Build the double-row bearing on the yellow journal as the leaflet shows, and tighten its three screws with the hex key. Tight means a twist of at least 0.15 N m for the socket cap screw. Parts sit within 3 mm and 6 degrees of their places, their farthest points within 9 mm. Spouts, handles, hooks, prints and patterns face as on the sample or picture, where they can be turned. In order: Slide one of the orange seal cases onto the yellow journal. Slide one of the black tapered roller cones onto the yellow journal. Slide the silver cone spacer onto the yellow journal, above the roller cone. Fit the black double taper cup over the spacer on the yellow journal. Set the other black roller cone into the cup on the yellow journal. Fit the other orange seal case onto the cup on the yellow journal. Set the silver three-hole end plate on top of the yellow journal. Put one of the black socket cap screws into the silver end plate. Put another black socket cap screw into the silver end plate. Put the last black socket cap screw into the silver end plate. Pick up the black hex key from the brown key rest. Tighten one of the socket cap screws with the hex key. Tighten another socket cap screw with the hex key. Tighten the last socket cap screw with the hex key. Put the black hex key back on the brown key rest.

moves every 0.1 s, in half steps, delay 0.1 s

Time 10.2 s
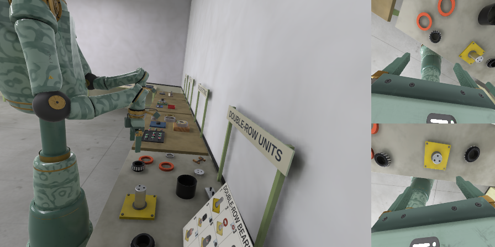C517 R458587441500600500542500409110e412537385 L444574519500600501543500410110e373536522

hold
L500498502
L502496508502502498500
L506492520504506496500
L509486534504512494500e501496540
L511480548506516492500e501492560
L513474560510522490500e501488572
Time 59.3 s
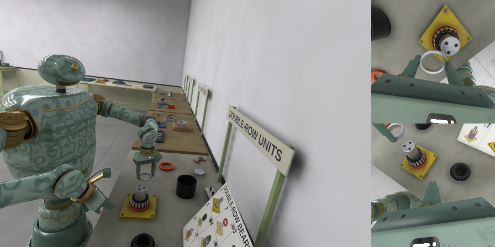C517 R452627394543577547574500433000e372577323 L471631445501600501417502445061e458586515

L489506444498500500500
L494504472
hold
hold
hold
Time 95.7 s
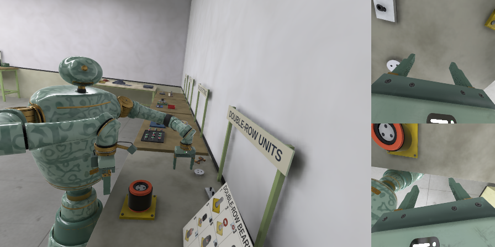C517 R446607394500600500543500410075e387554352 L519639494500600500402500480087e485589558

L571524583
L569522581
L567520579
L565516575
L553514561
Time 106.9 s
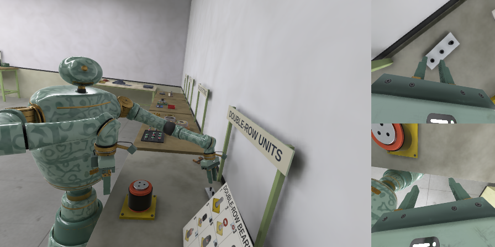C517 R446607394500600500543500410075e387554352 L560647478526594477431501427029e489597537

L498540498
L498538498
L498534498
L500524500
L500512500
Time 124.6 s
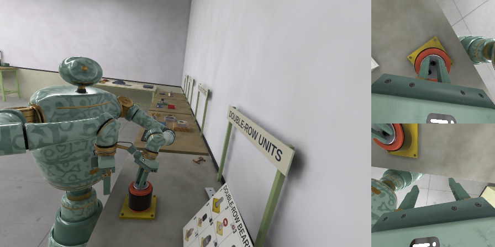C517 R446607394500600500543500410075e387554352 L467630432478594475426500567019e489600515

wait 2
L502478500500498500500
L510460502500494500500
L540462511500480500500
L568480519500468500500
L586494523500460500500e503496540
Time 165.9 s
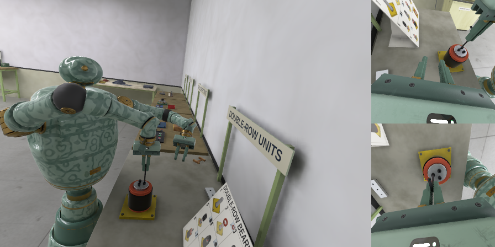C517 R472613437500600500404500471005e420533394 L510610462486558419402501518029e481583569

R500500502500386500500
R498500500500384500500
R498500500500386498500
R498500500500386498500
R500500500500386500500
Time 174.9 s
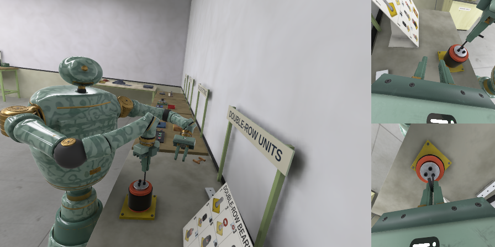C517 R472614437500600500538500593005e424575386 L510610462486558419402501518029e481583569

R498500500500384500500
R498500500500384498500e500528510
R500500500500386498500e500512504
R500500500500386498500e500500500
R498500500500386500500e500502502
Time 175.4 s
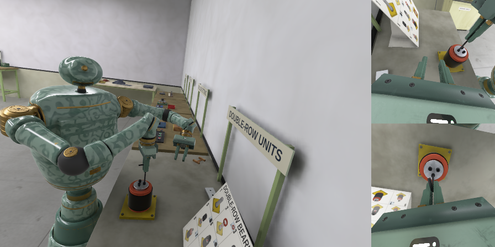C517 R472614437500600500439500579005e424581388 L510610462486558419402501518029e481583569

R498498500500386500500
R498500502500394500500
R500500502500432500500
R500500500500474500500
hold
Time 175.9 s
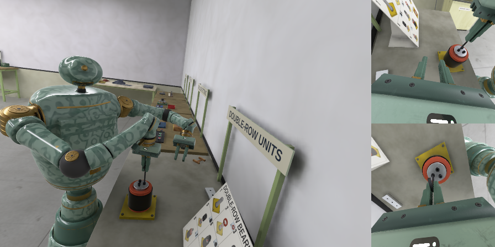C517 R472614438500600500400500509005e424585390 L510610462486558419402501518029e481583569

hold
R498502500500500500500
R498504500
R498504500
R498504500500508500500
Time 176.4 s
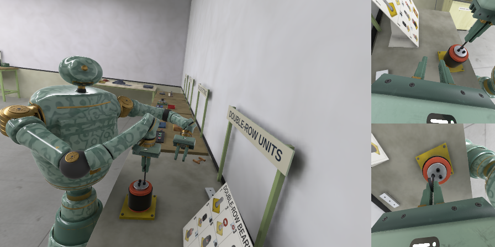C517 R472615437500600500400500508005e424585390 L510610462486558419402501518029e481583569

R498504502500546500500
R500502502500588500500
R500500500500610500500
R498500500500616500500e500466484
R498498500500616500500
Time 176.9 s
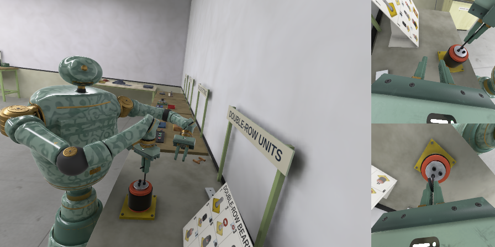C517 R472616437500600500432500573005e424579386 L510610462486558419402501518029e481583569

R498498500500614502500
R500498500500614502500
R498500500500614500500
R498500500498616500500
R498500500500614502500
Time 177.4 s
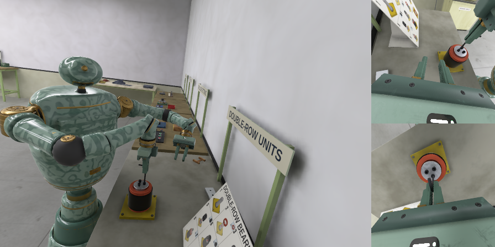C517 R472616437501600500529500596005e423568384 L510610462486558419402501518029e481583569

R500500500500614502500e500464502
R498500500500614502500
R498500500500616500500
R498500500500616502500
R498500500500614502500
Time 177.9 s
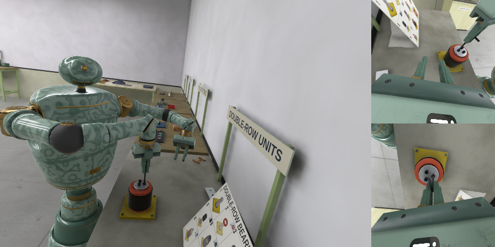C517 R472616437501600500595499532005e423559384 L510610462486558419402501518029e481583569

R498500502500614502500
R498500502500614502500
R500500500500616502500
R500500500500616502500
R498500500498614500500
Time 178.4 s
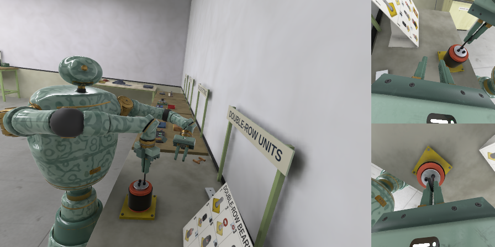C517 R472616437499600500568501427005e422546387 L510610462486558419402501518029e481583569

R498500502498614500500
R498500500500614500500
R498500500500616502500
R498500500500616502500
R498500500500614502500e496470524
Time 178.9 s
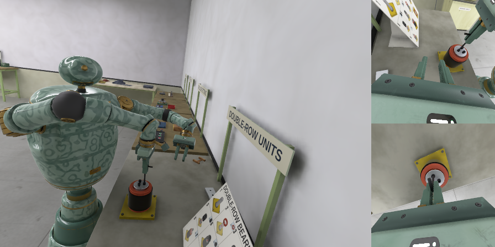C517 R472616437500600500481500402005e421537391 L510610462486558419402501518029e481583569

R498500500500614500500e498486512
R498500500500614500500e500498502
R498500500500614500500e502504498
R498500500500614502500
R498500500500608502500
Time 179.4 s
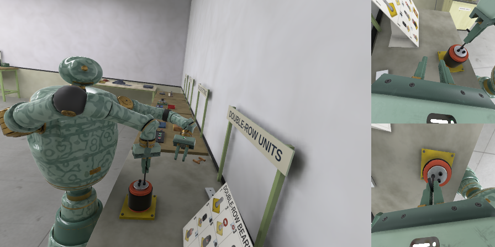C517 R472616437500600500406500467005e420534394 L510610462486557419402501518029e481583569

R498500502500570500500
hold
hold
R500500500
hold
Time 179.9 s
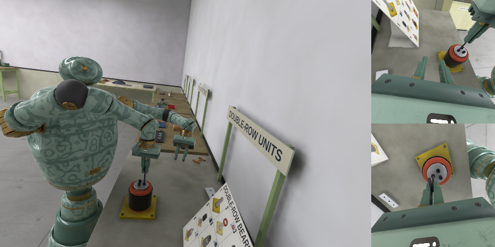C517 R472616437500600500400500508005e419530398 L510610462486558419402501518029e481583569

R498498500500494500500
R498496500500486500500
R500492500500484500500
R500488500500478500500
R498488502500446500500
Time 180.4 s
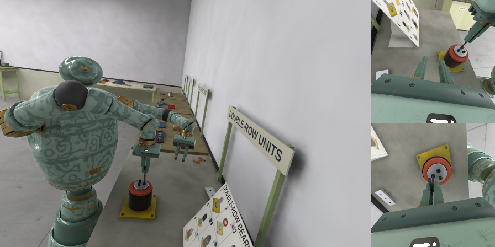C517 R472615437500600500400500496005e419530397 L510610462486557419402501518029e481583569

R498494502500408500500
R500500500500390500500
R500500498500386500500
R500498498500386500500
R498498500500386498500
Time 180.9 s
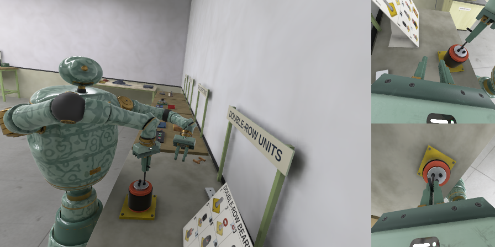C517 R472614437499600500445500417005e421541389 L510610462486558419402501518029e481583569

R498500500500386498500
R498500500500384500500
R500500500500384500500
R500500502500386500500
R500500500500386500500
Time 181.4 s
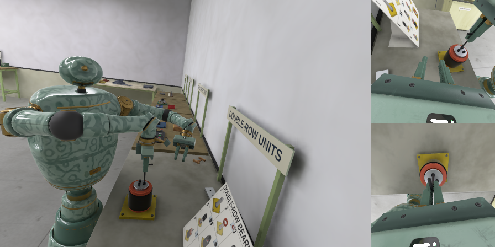C517 R472614437500600500545501410005e422552385 L510610462486558419402501518029e481583569

R498500500500386498500
R498500500500386498500
R498500500500384498500
R500500500500384500500
R500500500498386500500
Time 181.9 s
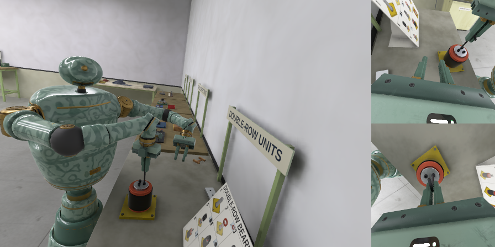C517 R472614437500600501600500494005e423563383 L510610462486558419402501518029e481583569

R500500502500386498500
R498500502500386498500e502546506
R498500500500386500500
R500500500500392500500
R500500500500430500500
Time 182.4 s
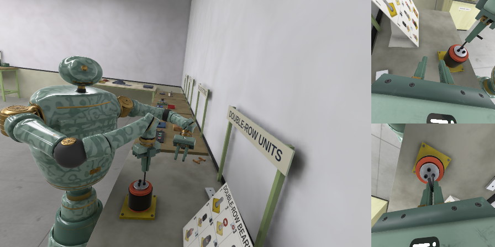C517 R472614437499600500564500576005e424572385 L510610462486558419402501518029e481583569

hold
hold
hold
R500502500
R500504500
R500504502500504498500
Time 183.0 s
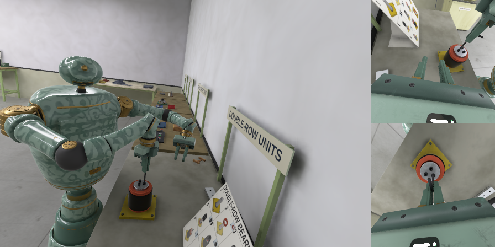C517 R472615437499600500547500588005e424575386 L510610462486557419402501518029e481583569

R500504500500506498500
R500504500500506500500
hold
R500498500
hold
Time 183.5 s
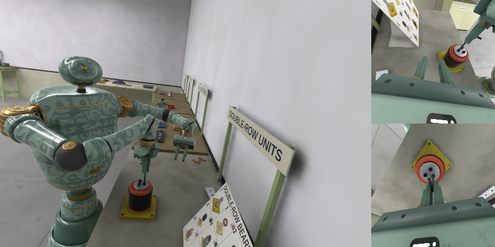C517 R472616437499600500550500586005e424575386 L510610462486558419402501518029e481583569

R500498500500500498500
hold
R500500500500524498500
R500500500500568498500e500482494
R500500500500602500500
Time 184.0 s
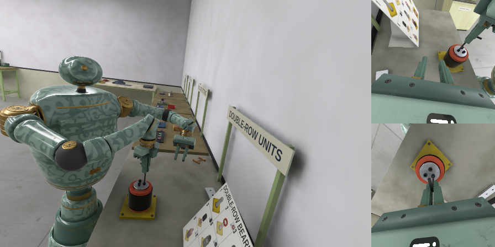C517 R472616437500600500561500579005e424574385 L510610462486558419402501518029e481583569

R500500500500614500500
R500500500498614500500
R500498500498614500500e500462500
R500498500500614500500
R500498500500614500500
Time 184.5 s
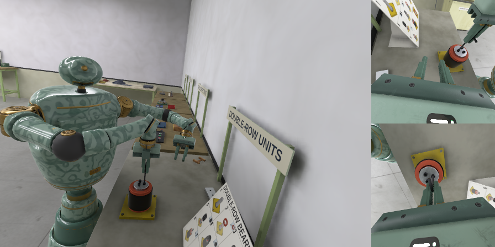C517 R472616437500600500599500489005e423564384 L510610462486557419402501518029e481583569

R500498500500614500500
R500498500500616500500
R500500500500468500500
R500498500500420500500
hold
